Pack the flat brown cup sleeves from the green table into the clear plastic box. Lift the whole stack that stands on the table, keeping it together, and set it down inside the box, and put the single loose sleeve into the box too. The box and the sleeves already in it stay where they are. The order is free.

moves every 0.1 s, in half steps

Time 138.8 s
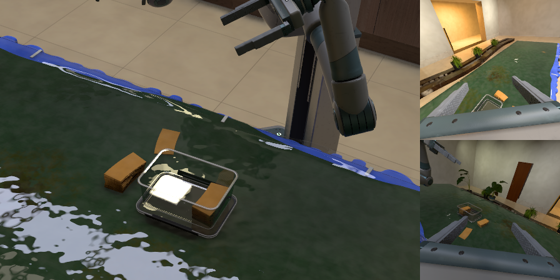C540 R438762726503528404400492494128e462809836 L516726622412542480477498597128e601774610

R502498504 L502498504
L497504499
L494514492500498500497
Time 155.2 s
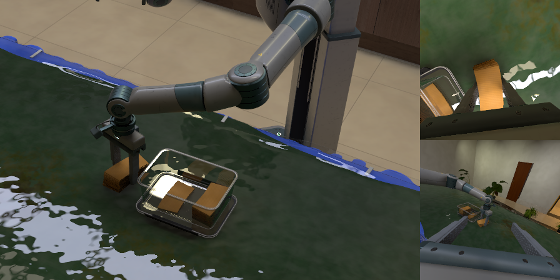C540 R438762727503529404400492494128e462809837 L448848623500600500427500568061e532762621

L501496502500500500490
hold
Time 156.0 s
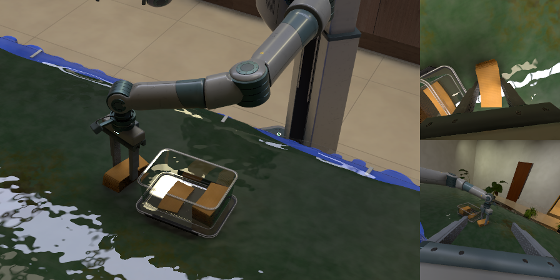C540 R438762727503529404400492494128e462809837 L448843623500600500427500568061e532759621

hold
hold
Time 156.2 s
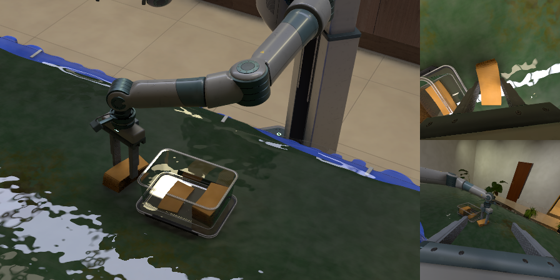C540 R438762727503529404400492494128e462809837 L448842623500600500427500568060e532759621

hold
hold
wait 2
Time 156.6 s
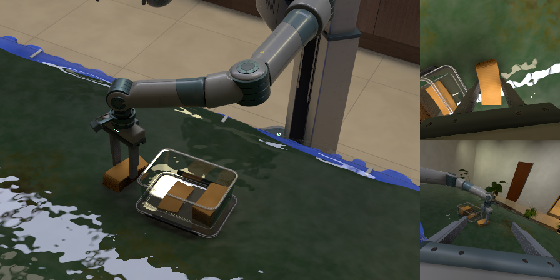C540 R438762727503529404400492494128e462809837 L448842623500600500427500568060e532759621

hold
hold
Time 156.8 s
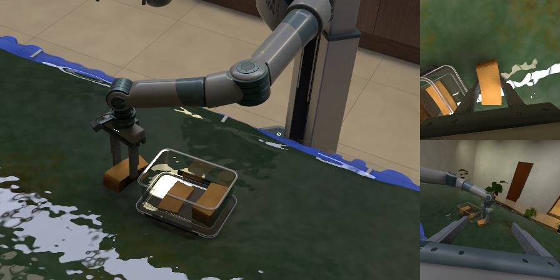C540 R438762727503529404400492494128e462809837 L448842623500600500427500568059e532759621

L502498504498500501520
hold
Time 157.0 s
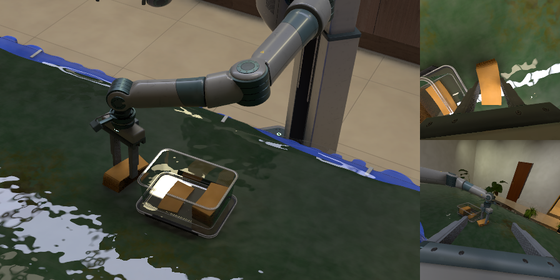C540 R438762727503529404400492494128e462809837 L448842623500600500427500568059e532759621

hold
L501496502
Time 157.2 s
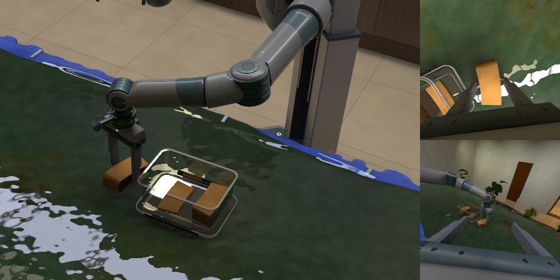C540 R438762727503529404400492494128e462809837 L448842623500600500427500568079e532759620

L501498502
L501506502
L501516502
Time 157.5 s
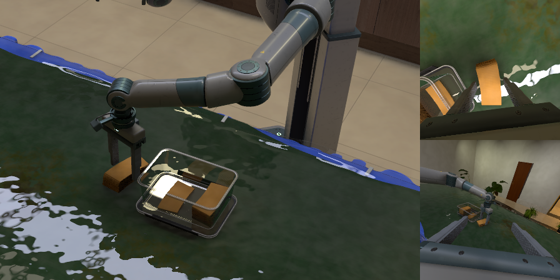C540 R438762727503529404400492494128e462809837 L448842623500600500427500568079e532759620

L501526502
L501530502
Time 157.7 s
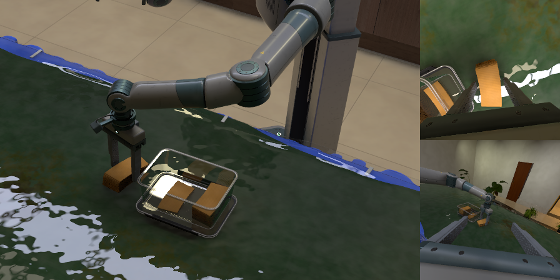C540 R438762727503529404400492494128e462809837 L448844623500600500427500568079e532760621

L501530502
L501522502
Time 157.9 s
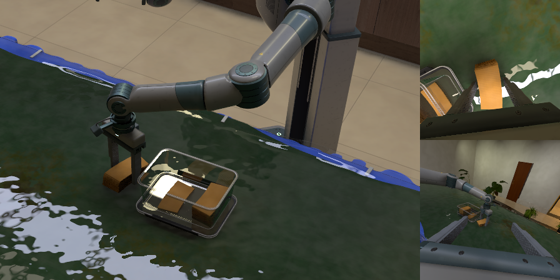C540 R438762727503529404400492494128e462809837 L448846623500600500427500568079e532761621

hold
L502504504
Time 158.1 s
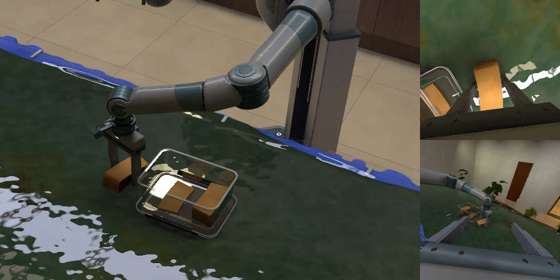C540 R438762726503529404400492494128e462809837 L448848623500600500427500568079e532762621

hold
hold
hold
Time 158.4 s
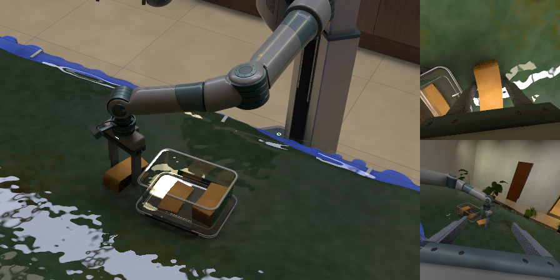C540 R438762727503529404400492494128e462809837 L448848623500600500426500568079e532762621

L503498501500500500481
hold
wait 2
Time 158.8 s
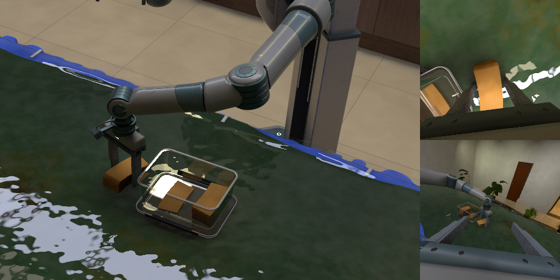C540 R438762727503529404400492494128e462809837 L448848623500600500427500568077e532762621

hold
hold
L501498502
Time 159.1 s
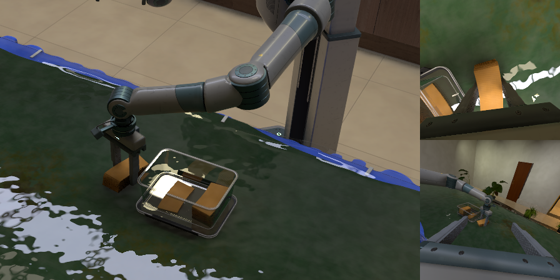C540 R438762727503529404400492494128e462809837 L448848623500600500427500568060e532762621

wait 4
L501496502500502500500
L501492502500504500500
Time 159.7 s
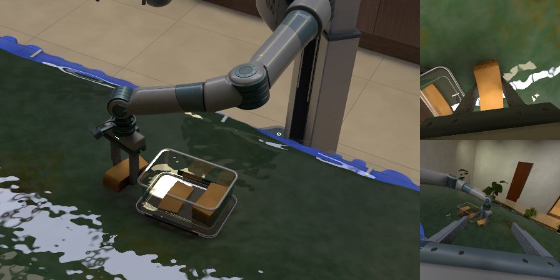C540 R438762727503529404400492494128e462809837 L448848623500600500427500568060e532762621

L502492504500514500500
L502492504500522500500
